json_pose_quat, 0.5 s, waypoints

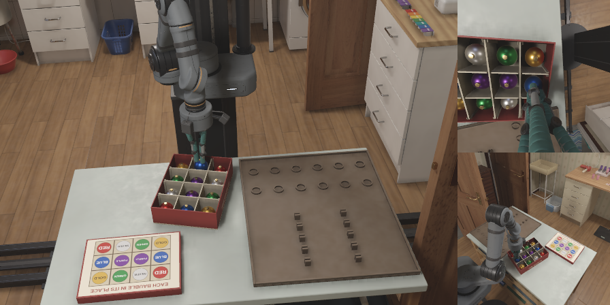R 411 -18 87, -1 0 -100, -85 -53 1, 9. Base. Camera 1797 33 1164, -79 2 -61, 6 100 -4
{"arm": {"position": [0.411, -0.018, 0.087], "rotation": [0.004, 0.874, -0.486, -0.002], "gripper": 0.009}, "base": [0.000, 0.000, 0.000]}

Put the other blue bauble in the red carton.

{"arm": {"position": [0.411, -0.019, 0.066], "rotation": [0.000, 0.874, -0.485, -0.001], "gripper": 0.008}}
